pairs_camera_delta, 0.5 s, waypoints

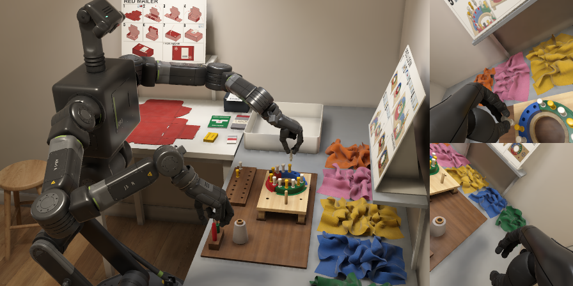R -3 208 1403, 5 89 46, 100 -2 -7, 30, tips 15 24 124, 23 69 126, 6 69 125, -10 40 66, -21 39 59. L 265 24 1813, 6 87 48, -99 13 -11, 3, tips 15 -37 124, 23 -55 125, 6 -55 125, -10 -41 57, -22 -41 52. Base. Camera 1039, -5 -89 -46

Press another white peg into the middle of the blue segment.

R: position x=+0 y=-1 z=+0 rotation rx=+0.5 ry=-0.3 rz=-0.1 grip=-1 thumb thumb_x=+0 thumb_y=+0 thumb_z=+0 middle middle_x=+0 middle_y=-1 middle_z=+0 ring ring_x=+0 ring_y=+0 ring_z=+0 little little_x=-1 little_y=+0 little_z=+0 | L: position x=+16 y=+28 z=+6 rotation rx=+0.1 ry=-1.1 rz=-1.8 grip=-2 thumb thumb_x=+0 thumb_y=-10 thumb_z=-3 index index_x=-1 index_y=+5 index_z=-2 middle middle_x=+0 middle_y=+6 middle_z=-3 ring ring_x=+0 ring_y=-2 ring_z=-2 little little_x=+0 little_y=-1 little_z=+0 | base forward=+0 left=+0 turn_left=+0.0
